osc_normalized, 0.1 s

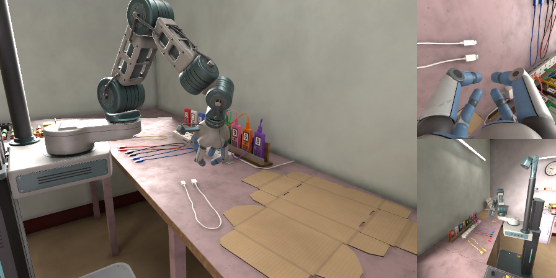R 432 -217 90, 16 47 -87, 86 36 35, 32, tips 0 -25 158, 26 0 158, 0 25 157, -26 0 158. Base. Camera -42 -921 416, 54 79 -30, 83 -56 1

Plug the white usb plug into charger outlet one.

[-0.002, 0.000, -0.044, 0.000, 0.000, 0.000, 0.60, 0.000, 0.000, 0.000, 0.000, 0.000, 0.000, 0.000, 0.000, 0.000, 0.000, 0.000, 0.000, 0.000, 0.000, 0.000]
